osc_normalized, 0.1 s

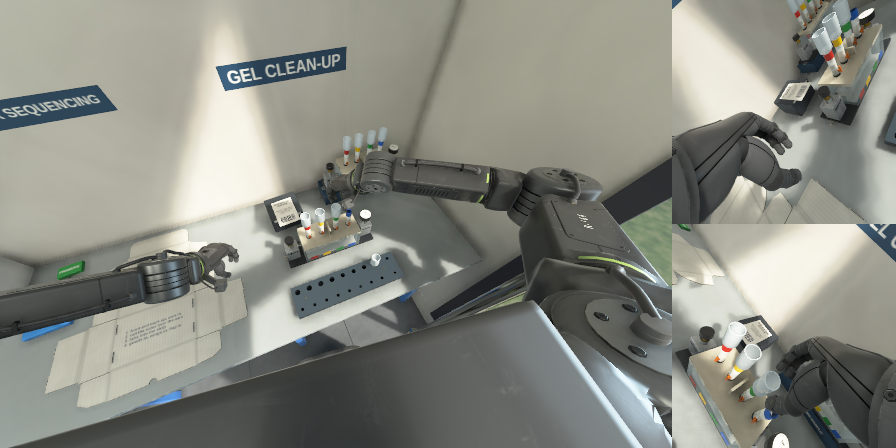R 516 -123 1033, -1 3 -100, 89 46 1, 35, tips 12 16 105, 20 62 106, 5 63 105, -8 36 48, -18 34 44. L 417 195 983, 0 0 -100, -95 30 0, 28, tips 13 -19 105, 20 -60 106, 5 -60 105, -8 -34 55, -18 -33 50. Base. Head -14 56. Camera 124 -16 1533, 54 -14 -83, -24 -97 0

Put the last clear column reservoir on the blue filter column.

[-0.105, -0.088, -0.059, 0.000, 0.000, 0.000, 0.00, 0.000, 0.000, 0.000, 0.000, 0.000, 0.000, 0.000, 0.000, 0.000, 0.000, -0.008, 0.014, 0.000, 0.000, 0.000, 0.000, 0.000, 0.000, 0.000, 0.000, 0.000, 0.31, 0.000, 0.000, 0.000, 0.000, 0.000, 0.000, 0.000, 0.000, 0.000, 0.000, 0.000, 0.000, 0.000, 0.000, 0.000, 0.000, 0.000, 0.000, 0.000, 0.000]
